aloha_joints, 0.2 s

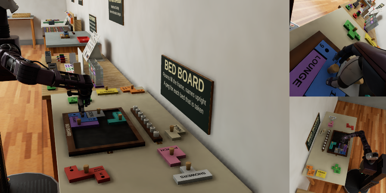R joints 82 74 -100 97 124 -63 -83, 402 -288 54, 0 -1 -100, -2 100 -1, 46, tips 13 11 105, 20 69 105, 4 69 105, -8 34 56, -18 33 50. Torso joints 626. Base. Camera 255 -1832 641, 28 91 -32, 95 -30 0
[1.427, 1.300, -1.754, 1.688, 2.159, -1.095, -1.452, 0.57, 0.013, 0.011, 0.105, 0.020, 0.069, 0.105, 0.004, 0.069, 0.105, -0.008, 0.034, 0.056, -0.018, 0.033, 0.050, 0.626, 0.000, 0.000, 0.000]

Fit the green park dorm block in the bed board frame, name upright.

[1.427, 1.300, -1.754, 1.688, 2.159, -1.095, -1.452, 0.55, 0.013, 0.010, 0.104, 0.020, 0.068, 0.105, 0.005, 0.067, 0.105, -0.008, 0.034, 0.056, -0.018, 0.033, 0.050, 0.626, 0.000, 0.000, 0.000]
